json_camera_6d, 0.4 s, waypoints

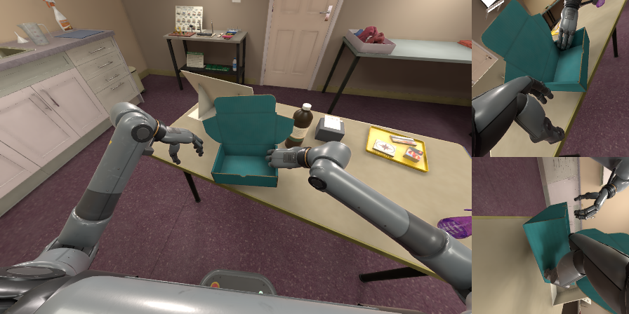R 160 19 616, 4 3 100, -100 -6 4, 4, tips 16 39 122, 25 59 124, 6 60 124, -14 60 121. L -171 -3 571, 0 65 76, -83 42 -36, 64, tips 17 -7 123, 27 -87 125, 6 -87 125, -16 -87 121. Base. Head 6 49. Camera 1309, 0 -66 -75
{"right": {"position": [0.160, 0.019, 0.616], "rotation": [-0.056, 0.998, -0.024, -0.998, -0.055, 0.043], "gripper": 0.004, "thumb": [0.016, 0.039, 0.122], "index": [0.025, 0.059, 0.124], "middle": [0.006, 0.060, 0.124], "ring": [-0.014, 0.060, 0.121]}, "left": {"position": [-0.171, -0.003, 0.571], "rotation": [0.555, 0.632, -0.541, -0.832, 0.422, -0.361], "gripper": 0.064, "thumb": [0.017, -0.007, 0.123], "index": [0.027, -0.087, 0.125], "middle": [0.006, -0.087, 0.125], "ring": [-0.016, -0.087, 0.121]}, "base": [0.000, 0.000, 0.000], "head": [0.097, 0.850]}

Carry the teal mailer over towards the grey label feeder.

{"right": {"position": [0.159, 0.018, 0.617], "rotation": [-0.057, 0.998, -0.023, -0.998, -0.056, 0.042], "gripper": 0.000, "thumb": [0.020, 0.062, 0.111], "index": [0.024, 0.045, 0.118], "middle": [0.006, 0.053, 0.121], "ring": [-0.014, 0.056, 0.119]}, "left": {"position": [-0.172, -0.003, 0.571], "rotation": [0.555, 0.631, -0.541, -0.832, 0.422, -0.361], "gripper": 0.064, "thumb": [0.017, -0.007, 0.123], "index": [0.027, -0.087, 0.125], "middle": [0.006, -0.087, 0.125], "ring": [-0.016, -0.088, 0.121]}, "base": [0.052, 0.006, 0.234], "head": [0.095, 0.849]}
